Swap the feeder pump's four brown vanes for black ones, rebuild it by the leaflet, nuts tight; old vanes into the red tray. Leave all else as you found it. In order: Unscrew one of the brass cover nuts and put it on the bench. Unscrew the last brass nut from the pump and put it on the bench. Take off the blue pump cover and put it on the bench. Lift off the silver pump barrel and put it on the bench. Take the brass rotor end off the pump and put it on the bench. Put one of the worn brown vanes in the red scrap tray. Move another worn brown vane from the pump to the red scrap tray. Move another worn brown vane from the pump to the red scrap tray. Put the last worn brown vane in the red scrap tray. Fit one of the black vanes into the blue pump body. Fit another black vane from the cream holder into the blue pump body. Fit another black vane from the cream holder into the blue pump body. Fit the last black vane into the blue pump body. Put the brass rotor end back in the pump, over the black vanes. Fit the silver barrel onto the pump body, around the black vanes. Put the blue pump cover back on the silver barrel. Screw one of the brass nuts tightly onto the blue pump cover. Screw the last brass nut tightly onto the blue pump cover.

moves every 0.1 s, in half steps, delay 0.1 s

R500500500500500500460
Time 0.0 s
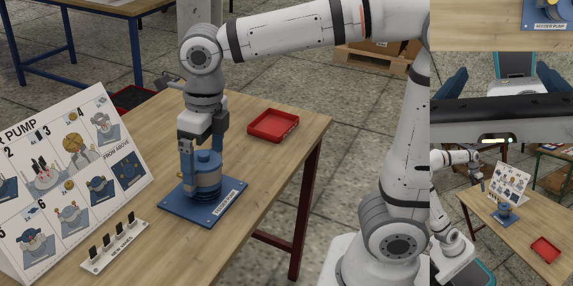C533 R498621414500600501544500590110e589547401

R497500514500518500460
R492500535500546500460
R486506552500568500461
R484514558500578500500
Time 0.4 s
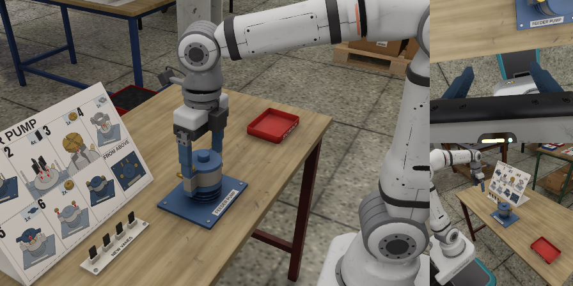C533 R497621420500600500567500574081e586547401

R484520560500580500500
R485522562500580500500
R485522562500580500500
R484524560500580500500
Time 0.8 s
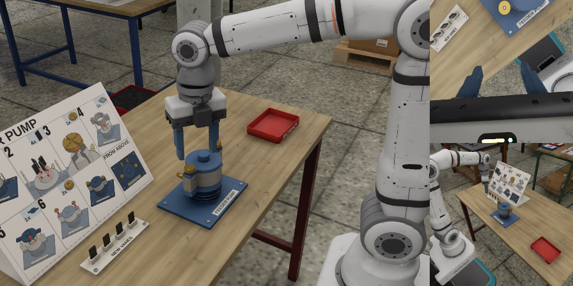C533 R494626433500600500597500526060e580548404

R484526560500580500500
R484528558502580500500
R487532556502580500500
R488536553500580498500
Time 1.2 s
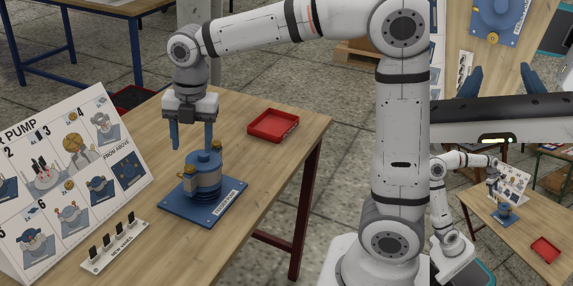C533 R491631445500600500595500469060e572549408

R490542543500576500500
R493548529500570500500
R496536516502550500500
R498516508502524500500
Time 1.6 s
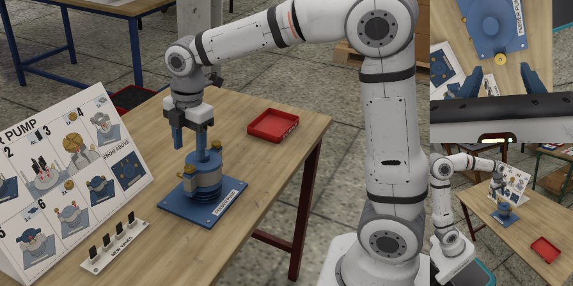C533 R489640452500600500570500429060e567551412

hold
R500500498500500500500
hold
R500500500
